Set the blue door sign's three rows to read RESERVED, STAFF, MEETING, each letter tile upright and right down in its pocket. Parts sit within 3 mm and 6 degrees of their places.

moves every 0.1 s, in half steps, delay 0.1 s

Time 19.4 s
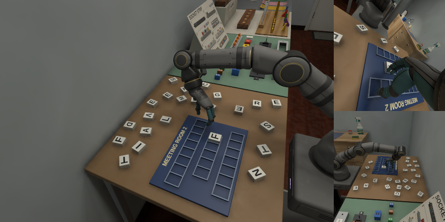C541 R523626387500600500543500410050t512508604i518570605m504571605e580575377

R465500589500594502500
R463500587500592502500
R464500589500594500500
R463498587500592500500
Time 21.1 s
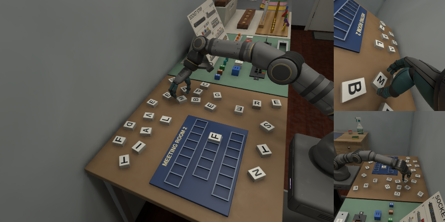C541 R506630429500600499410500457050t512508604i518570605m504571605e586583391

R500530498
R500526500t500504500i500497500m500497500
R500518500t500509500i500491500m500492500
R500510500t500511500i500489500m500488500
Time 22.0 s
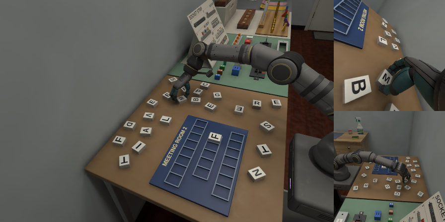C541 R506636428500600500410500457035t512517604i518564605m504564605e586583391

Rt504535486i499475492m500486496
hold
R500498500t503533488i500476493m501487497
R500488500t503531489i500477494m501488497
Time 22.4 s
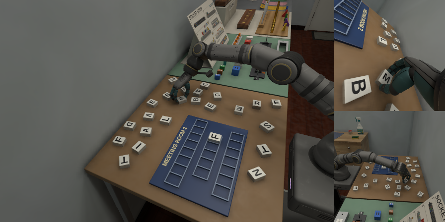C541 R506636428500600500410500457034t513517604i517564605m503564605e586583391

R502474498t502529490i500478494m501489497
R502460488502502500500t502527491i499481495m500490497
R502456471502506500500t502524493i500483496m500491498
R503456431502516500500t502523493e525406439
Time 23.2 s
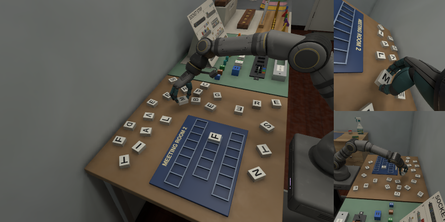C541 R506625412500600502405501469034t512516604i518563605m504564605e593563377

R523498340504536497500
R525500342504536497500t502526492i499482495m500490497
R528500344501536496500t503528491i499481495
R532500345501538496500
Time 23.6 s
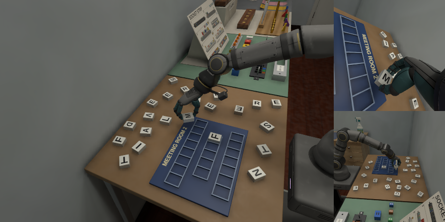C541 R510624383502600504400503491034t512516604i518563605m504564605e603550359

R534500347501538496500
R538500346501538496500
R540500346501538496500
R543498349502538498500
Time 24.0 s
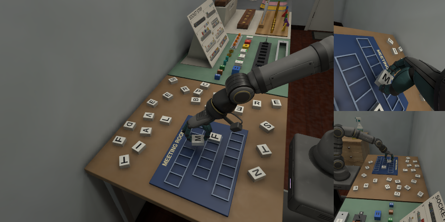C541 R516625355506600505401505514034t512516604i518563605m503564605e613546349

R542500356504536497500
R540508372502532498500
R534518395502526498500
R524524431500518498500t503527492
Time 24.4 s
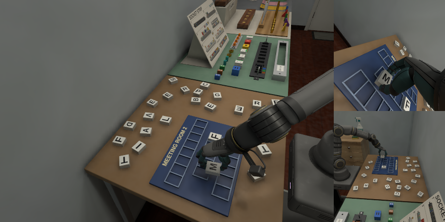C541 R524625329509599505407506535034t512516604i518563605m503564605e614546344

R514524461500512498500
R506520487
R501514496i499482496
hold
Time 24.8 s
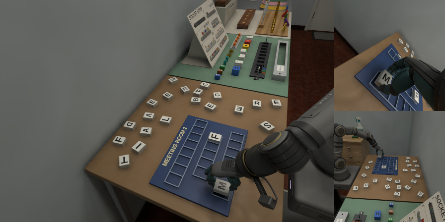C541 R527629320510599505410507544034t512516604i518563605m503563605e612547340

hold
Rt502526493m500491498
hold
Rt502525493i500483496m500492498
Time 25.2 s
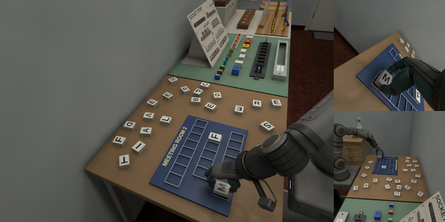C541 R527630319510599505410507544034t512516604i517563606m503563605e611548340

R501500504i500484496
R501508504498502500500t502524493
R501514506
R496514503
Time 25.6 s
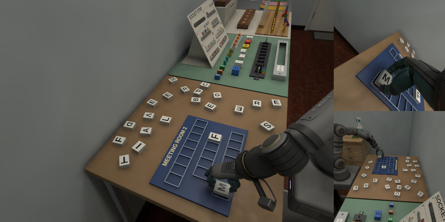C541 R528631320510599504410507544034t512516604i518563606m503563605e611548340

R494508501498502502500
R496506501497502507500
R500508502494502513500t503526493i500484496
R503510504492500515500t503527492
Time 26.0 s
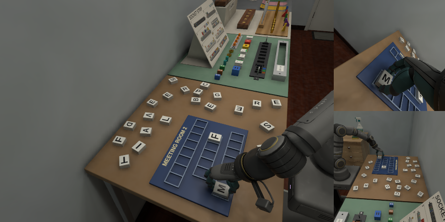C541 R527632320509600503411506545034t511516604i517562605m503563605e610548339

R505512505492500515500
R503512506
R503512504
R501512504
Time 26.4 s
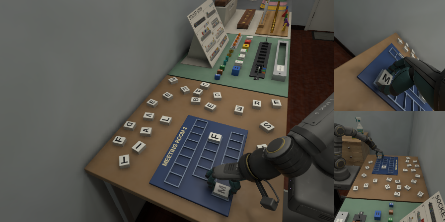C541 R528634320500600499411500545034t511516604i518562605m503563605e613547341

hold
Rt504528491i499483495m501492498
hold
Rm500491498
Rt504529491i499481495
Rt504530490m500490498
R502512502i499480495
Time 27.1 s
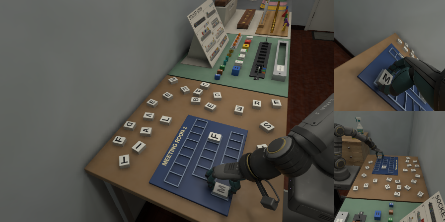C541 R528634320499600499411499545034t512516604i518563605m503563604e613547341

hold
R502510502t503523494i500485497m500493499
R500506502t501508499i500495499m500497500
R500502502t500499500i500501500m500501500
R500500502t500499500
Rt500499500i500502500m500502500
Rt500498500i500502500m500502500
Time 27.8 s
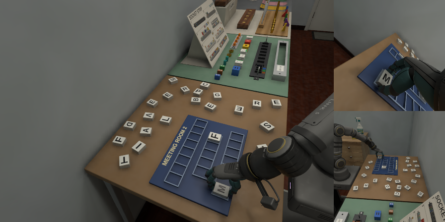C541 R528634320500600499411500545038t511514604i518564605m503565605e613547341

Rt500494500i500504500m500505500
Rt501495500
R500498500t501497500i500503500
R500486500t501497500i500503500m500503501
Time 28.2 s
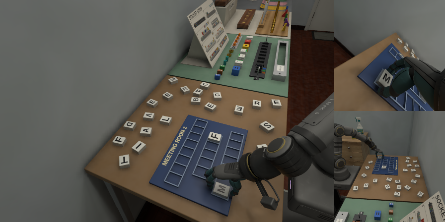C541 R528634320500600499411500545047t512509604i518568605m503570605e613547341

R498474502m500501501
R496462515
R491458530500502500500
R480466566500506500500
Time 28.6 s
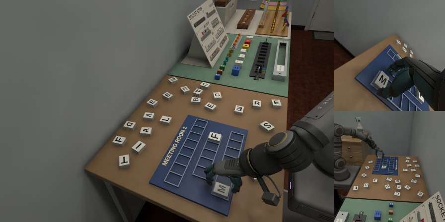C541 R527629321500600499411500545051t512507604i518571605m503571605e615546342

R467480600500508500500
R458492632500510500500
R454498643500510500500
R453500649500512500500
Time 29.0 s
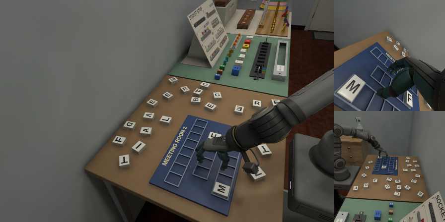C541 R522626339500600499413500549051t512507604i518571605m503571605e616546345

R453500649500512500500
R453500649502512502500
R453498649502512502500
R453498649502512502500
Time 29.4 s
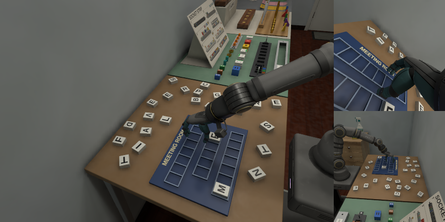C541 R513626365500600499417500556051t512507604i518571605m503571605e609547347

R451498650500512500500
R453500649500512500500
R453500649500512500500
R453500649500512502500
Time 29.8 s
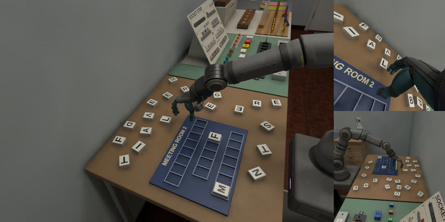C541 R505626392501600499421501562051t512507604i518571605m503571605e598552353

R453502647502512502500
R453506647502512502500
R456514641502510502500
R459518626500510502500
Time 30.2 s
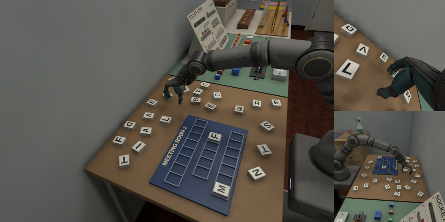C541 R496626418501600500426501567051t512507604i518571605m503571605e587562365

R466520603500508502500
R476516569
R488510538
hold
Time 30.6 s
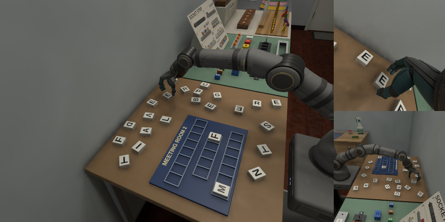C541 R491630435500600500429501570051t512507604i518571605m503571605e578579377

R499500504500502500500
hold
hold
R500498500
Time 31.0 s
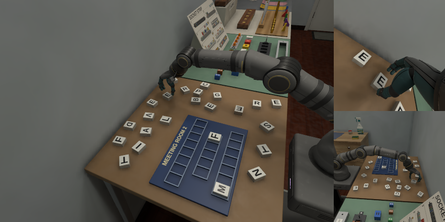C541 R490630436500600500430500571051t512507604i518571605m503571605e577582378

R500500500
R500510500
R500522500
R500528500
R500526500t500504500i500497500m500497500
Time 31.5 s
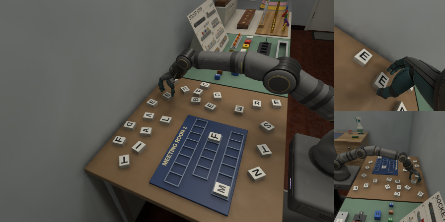C541 R490632436500600500430500571051t512507604i518571605m503571605e577582378

R500518500t500509500i500491500m500491500
Rt500506500i500494500m500494500
Rt501510499i500494499m500497499
Rt502522495i499487497m500494498
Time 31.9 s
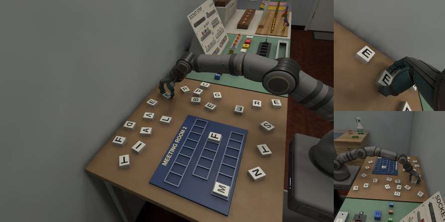C541 R490636436500600500430500571039t513513604i518564605m503564606e577582378

Rt503534489i499479494m500489496
Rt503533488i499477494m500488497
Rt503533487i500476493m501487496
hold
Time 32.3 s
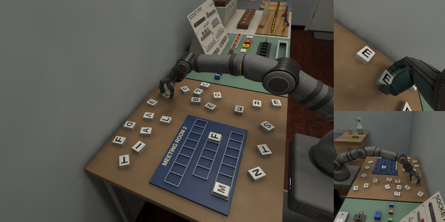C541 R490636436500600500430500571034t513517604i517563605m503564605e577582378

hold
R502486500t503532489m500487497
R502474498t503531490i498478494
R502460489500498500500t503529490i498479494m500488497
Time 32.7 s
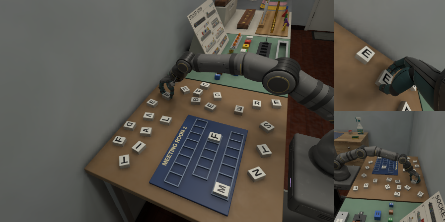C541 R490634436500600500430500571034t512517604i519563605m504564605e577582378

R506456473500496500500t503528491i499481495m500489497
R514456433502490498500t503526492i500483496m500491497
R522462393501486496500t503525493i500484496m500491498
R527472362501482494500t502524493
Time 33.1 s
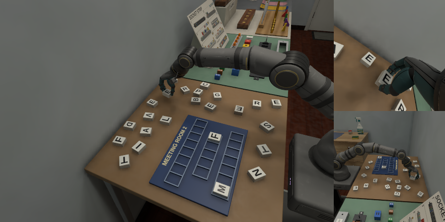C541 R492627429501600500427500568034t512516604i518563605m504563605e579576375

R531484349501482494500
R532492345501480494500
R532498343501480492500
R532500345499480492500
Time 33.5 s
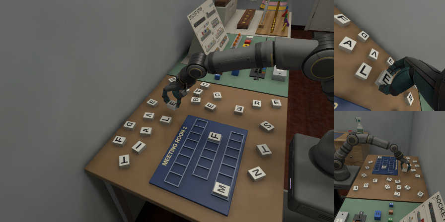C541 R497624402504600502420502560034t513516604i518563605m503563605e588560361

R530500345501480492500
R530500345501480494500
R529500350501482494500
R526508368501484494500
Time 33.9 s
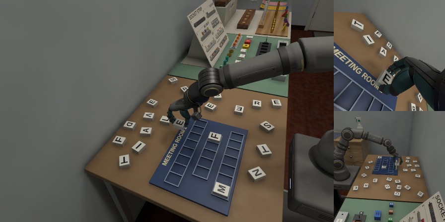C541 R502624374507600504413505549034t513516604i518563605m503563605e596553351

R521516391499486496500
R515524429499490496500
R510524460
R504520485
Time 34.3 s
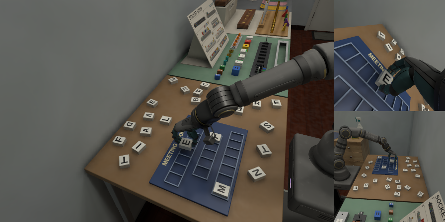C541 R506627356510599505410507542034t513516604i518563605m503563605e600551346

R501514496
R500508500
hold
hold
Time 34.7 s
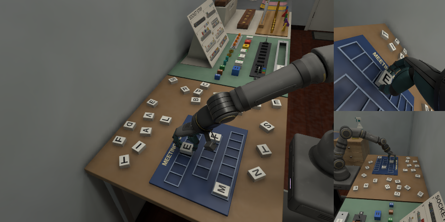C541 R506630355510599505410507542034t513516604i518563605m503563605e599552345

hold
R498506502502502500500
R498512502502504500500
R494512501
R494508499
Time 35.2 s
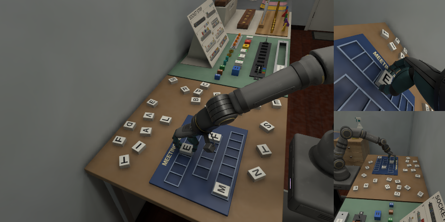C541 R506631355510599505410507543034t513516604i518563605m503563605e599552345

R496506501497500507500
R502506502494500513500
R505508503493500517500
R505512505494500515500t503526493
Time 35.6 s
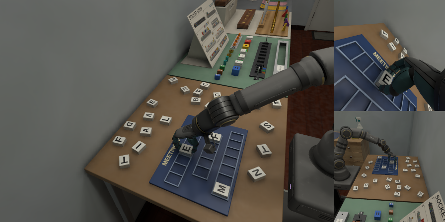C541 R506632355506600503410504544034t512516604i518562605m503563605e599552344

R505514503495500509500
R502514502
hold
R500508502
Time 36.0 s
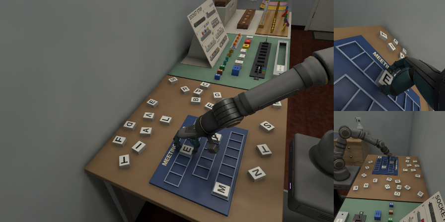C541 R506634355500600501410500544034t512516604i518562605m503563605e601551344

Rt504527492i499484496
Rt504528492i499483496
hold
Rt504529491m500491497
hold
Rt503522494i500487497m500493498
R500504502t501508499i500495499m500497500
R500500502t500499500i500501500m500500501
R500498502t500499500i500501500m500501500
Rt500498500i500502500m500502500
Rt500498500i500502500m500503500
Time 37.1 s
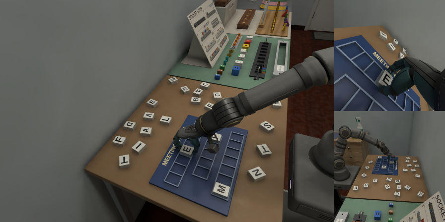C541 R506634355500600501410500544038t512513604i518564605m503564605e601551345

Rt500495500i500505500m500505500
Rt500497500i500504500m500503500
R500498502i500502500
R500486502t501497500i500503500m500503500
